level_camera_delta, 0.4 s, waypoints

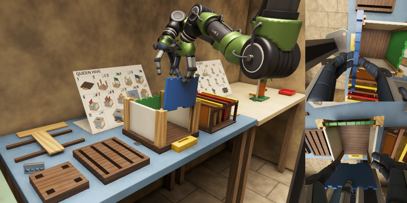R 66 169 1003, 2 98 -18, 69 12 72, 75, tips 0 -46 145, 12 45 147, -12 45 147. L 126 177 897, 0 99 -12, -68 9 73, 4, tips 0 11 145, 12 -11 147, -12 -11 147. Base. Camera 455, 1 29 96, 100 -3 0

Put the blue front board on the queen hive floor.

R500500500500500500501t500499500i500500500m500500500 L492570493505500494496t500485493i500514494m500512495 B500500500
